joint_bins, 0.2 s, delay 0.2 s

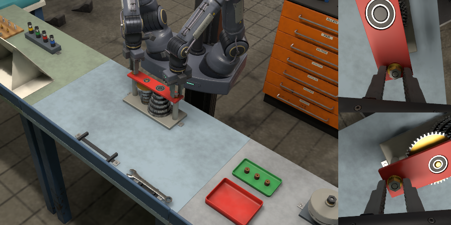R joints -12 13 7 126 -27 51 -110, 325 -152 162, 0 -1 -100, 53 85 -1, 26. L joints -51 30 -32 112 -5 50 82, 383 81 162, 0 0 -100, -84 54 0, 26. Torso joints 575. Base. Camera 1572 600 1246, -67 -31 -68, -44 90 3

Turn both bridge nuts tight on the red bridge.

128 128 128 128 128 128 128 0 128 128 128 128 128 128 128 0 128 128 128 128
